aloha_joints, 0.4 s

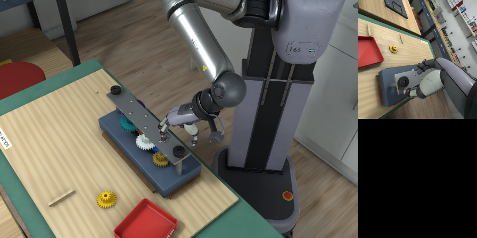R joints 140 48 31 106 -87 -96 140, 449 -314 1051, -1 0 -100, -18 -98 0, 49, tips 13 9 105, 20 70 105, 5 70 105, -8 34 55. Torso joints 815. Base. Camera 1004 -263 1730, -67 -6 -74, -10 99 1
[2.452, 0.834, 0.549, 1.847, -1.515, -1.674, 2.438, 0.61, 0.013, 0.009, 0.105, 0.020, 0.070, 0.105, 0.005, 0.070, 0.105, -0.008, 0.034, 0.055, 0.815, 0.000, 0.000, 0.000]

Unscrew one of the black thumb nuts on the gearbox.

[2.295, 0.776, 0.555, 1.729, -1.404, -1.664, 2.685, 0.27, 0.013, 0.024, 0.103, 0.019, 0.061, 0.105, 0.005, 0.061, 0.104, -0.009, 0.034, 0.054, 0.815, 0.000, 0.000, 0.001]
